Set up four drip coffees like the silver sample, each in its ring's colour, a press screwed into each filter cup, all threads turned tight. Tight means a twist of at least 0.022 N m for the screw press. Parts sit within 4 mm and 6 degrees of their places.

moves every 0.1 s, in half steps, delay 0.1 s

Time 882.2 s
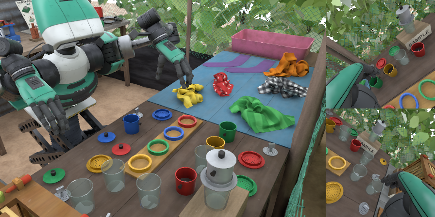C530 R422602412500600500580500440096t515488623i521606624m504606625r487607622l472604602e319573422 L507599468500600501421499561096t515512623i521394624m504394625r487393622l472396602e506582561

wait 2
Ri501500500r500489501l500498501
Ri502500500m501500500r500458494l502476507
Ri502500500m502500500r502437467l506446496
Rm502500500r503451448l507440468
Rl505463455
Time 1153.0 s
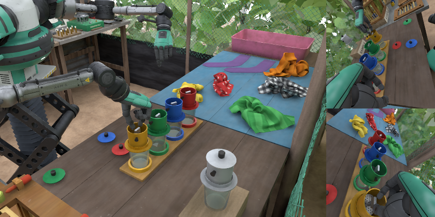C530 R479614428498600498575503566003t515533624i516560625m506543571r490540562l479539556e391561367 L496606530500600500508500600005t515468624i515439625m506456574r490460566l479461560e430561595

R500500500503398501500r500500502l500500502
R500500500503392501500r500500502l500500502
R498500501501386502500m500500501r500500502e585518549
R499500503501382502500
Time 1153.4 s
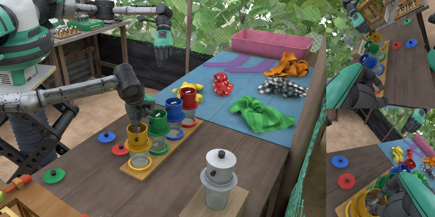C530 R479614428499600499508501600003t515533624i516560625m506543574r490540565l479539559e402566372 L496606530500600500508500600005t515468624i515439625m506456574r490460566l479461560e430561595

R499500503501382502500e592496567
R498500501501390502500
R499498498498400501500
R499508498498424501500e546488544
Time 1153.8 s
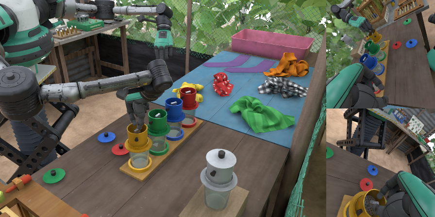C530 R479614428500600501432499573003t515533624i516560625m506543574r490540566l479539560e419566385 L497606530500600500508500600005t515468624i515439625m506456574r490460566l479461560e430561595

R499516498498452501500t500501500e529484526
R499520498497476502500t500505500i500496500e514490515
R499518498497492499500
R500512500t500505500i500496500
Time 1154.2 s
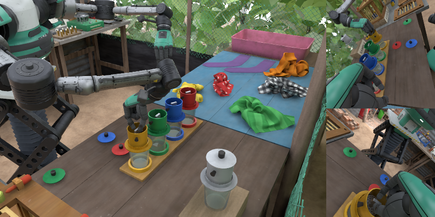C530 R479618428499600499412499548000t515536625i516558625m506543574r490540566l479539560e426564392 L496606530500600500508500600005t515468624i515439625m506456574r490460566l479461560e430561595

Rt500499500i500497500
Rt501505498i501496498m500500499l500500499
Rt501510497i501492497m500500497r500501498l500500498
R500500500500502500500t501514496i502489496r500500497l501500497
R500502500500530500500t501512496m500500497r500500497
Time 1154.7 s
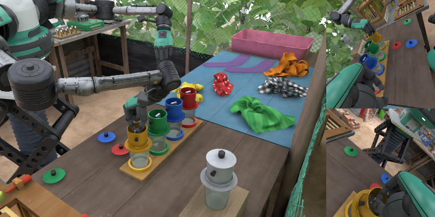C530 R479619428499600499412500548000t515538624i516556625m506543572r490540564l479539558e426564392 L496606530500600500508500600005t515468624i515439625m506456574r490460566l479461560e430561595

R500506500500568500500t501512496m500500497r500500497l501501497
R499508498499592498500m500500497r500500497
R499506498499600498500m500500497r500500497l500500498
R500506500500602500500m500500497r500500497l500500498
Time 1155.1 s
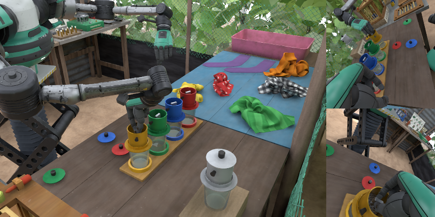C530 R479619428500600499447501585000t515538624i516556625m506544569r490540561l479540555e420566385 L496606530500600500508500600005t515468624i515439625m506456574r490460566l479461560e430561595

R502506499500604500500
R502506499499604498500m500500497r500501498l500501498
R502508499499604498500
R502508499501604497500
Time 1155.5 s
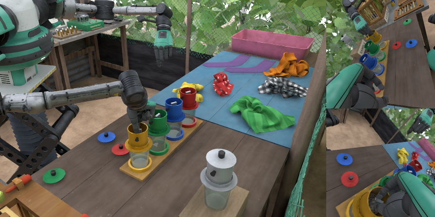C530 R480619428499600498520502598000t514538624i516556625m506544566r490541558l479540553e404566373 L496606530500600500508500600005t515468624i515439625m506456574r490460566l479461560e430561595

R499508498501602497500t502511496m500501498r500501499l500501499
R499508498499602498500
R500508500499602498500
R500508500499602498500r499501499l500501499
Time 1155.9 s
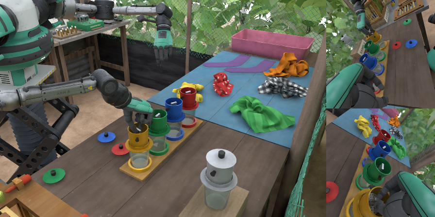C530 R480619428499600499582502557000t514538624i516556625m507545563r490542557l478541552e392561367 L496606530500600500508500600005t515468624i515439625m506456574r490460566l479461560e430561595

R500508500499604498500
R502508499499604498500
R501508497497604499500
R501508497497604499500
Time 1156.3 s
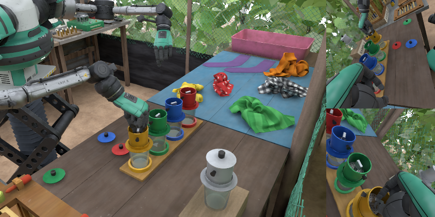C530 R480619428499600500599501485000t514538624i516556625m507545563r490542556l478542551e395565369 L496606530500600500508500600005t515468624i515439625m506456574r490460566l479461560e430561595

R501508497497604499500
R499510498497604499500t504512496r500501500
R499508498497596502500
R497508499497558502500t506512496
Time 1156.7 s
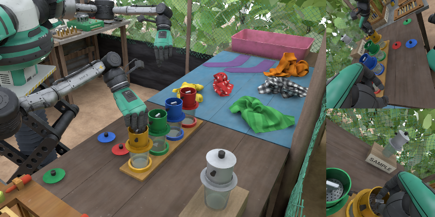C530 R480619428500600500562500421000t512538624i517555625m507545563r490543556l478542551e407576380 L496606530500600500508500600005t515468624i515439625m506456574r490460566l479461560e430561595

hold
R496508498498504501500
Rt507512496
hold
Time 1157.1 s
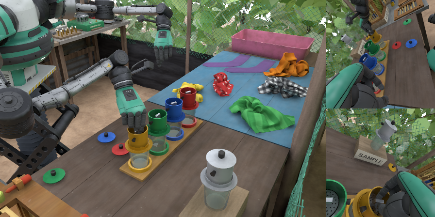C530 R480619428500600499547499412000t513538624i517556625m507545563r490543556l478542551e412579386 L496606530500600500508500600005t515468624i515439625m506456574r490460566l479461560e430561595

R500508500499498503500
R500506500499488503500
R497504499501482502500
R497500499501486502500t507512496
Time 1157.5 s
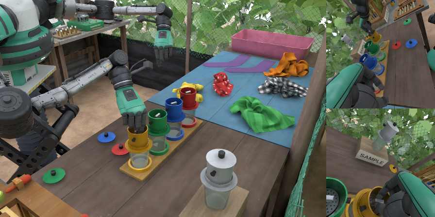C530 R480619428500600499552500415000t513538624i517556625m507545563r490543556l478542551e412579385 L496606530500600500508500600005t515468624i515439625m506456574r490460566l479461560e430561595

R499498498
R500498500
hold
R498498501
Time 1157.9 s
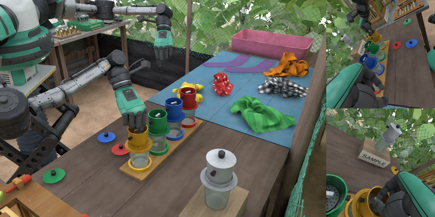C530 R480619428499600500556500417000t517538624i516556625m507545563r490543556l478542551e411578384 L496606530500600500508500600005t515468624i515439625m506456574r490460566l479461560e430561595

Rt502512496
hold
hold
R500500500t501508497i501493497
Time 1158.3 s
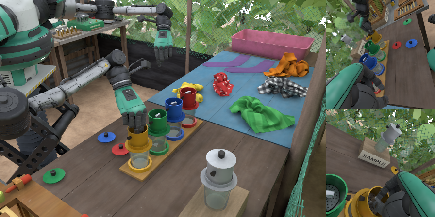C530 R480619428499600500556500417000t518538624i516556625m507545563r490543556l478542551e411578384 L496606530500600500508500600005t515468624i515439625m506456574r490460566l479461560e430561595

R500502500t500502499i500498499
R500500500t500499500i500501500
R500496500t500499500i500501500e502492496
R500486500t500498500i500502500
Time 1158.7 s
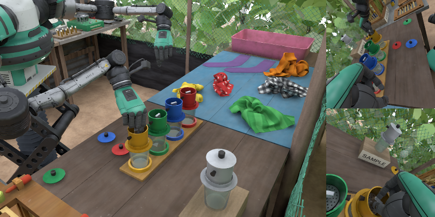C530 R480619428499600500556500417000t517536624i516557625m507545563r490543556l478542551e411578384 L496606530500600500508500600005t515468624i515439625m506456574r490460566l479461560e430561595

R498476501t501498500i500502500
R498468501t501498500i500502500
R500466500t499498500i499502500m500499503r500499502l500499501
R500478500t498498500m500500504r500500504l501498505
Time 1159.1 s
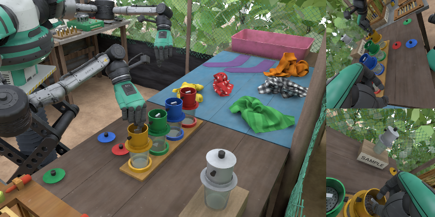C530 R480614428499600499556500417003t518534624i516559625m507545563r490543556l478542551e412576383 L496606530500600500508500600005t515468624i515439625m506456574r490460566l479461560e430561595

Rm500498505r500499504l501497505
Rt498499500i500501500m500500507r500497504l501498505
Rr500497504l500500503
Rm500500501r500500501l500500502
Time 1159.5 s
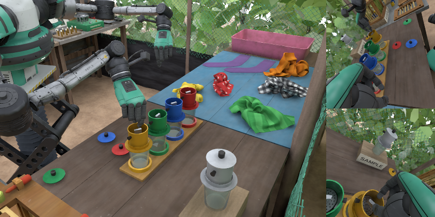C530 R480612428499600500556500417005t516532624i516561625m507543571r490540562l479539557e412576383 L496606530500600500508500600005t515468624i515439625m506456574r490460566l479461560e430561595

Rt499495502i500507502m499499503r500502500l501499501
Rt499482503i501520503m499500520r500502500
Rt500468501i503533501m497527546r500500502
Rt501464497i506532498m499550548r500500502l500500501
